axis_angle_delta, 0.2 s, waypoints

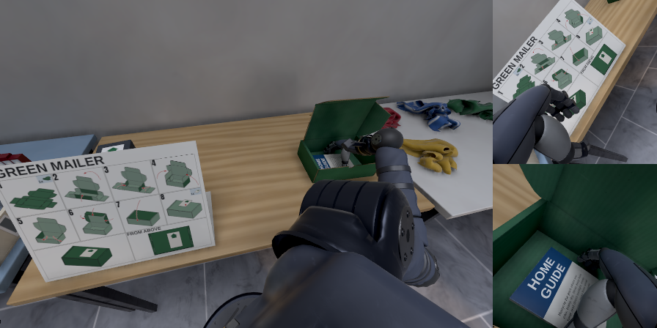R 171 -673 796, 8 7 -99, 76 -65 2, 96, tips 15 -19 119, 21 112 120, 4 113 122, -13 113 118, -28 108 100. L 388 212 955, 3 -6 -100, -40 91 -7, 45, tips 15 -17 124, 21 -77 126, 4 -77 125, -13 -78 122, -27 -80 109. Base. Head -49 46. Camera 103 -61 1307, 46 -52 -72, -75 -66 0

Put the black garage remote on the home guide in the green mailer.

right position: -0.1 0.0 1.6; rotation: -0.75 -0.66 0.00 1.0; thumb: 0.1 0.0 0.0; index: 0.0 0.0 0.0; middle: 0.0 0.0 -0.1; ring: 0.0 0.0 0.0; little: -0.1 0.2 -0.2
left gripper: 4.5; thumb: 0.0 -0.1 -0.1; index: 0.0 0.0 0.0; middle: 0.0 0.0 0.0; ring: 0.0 0.0 0.0
base: 0.0 0.0 0.0
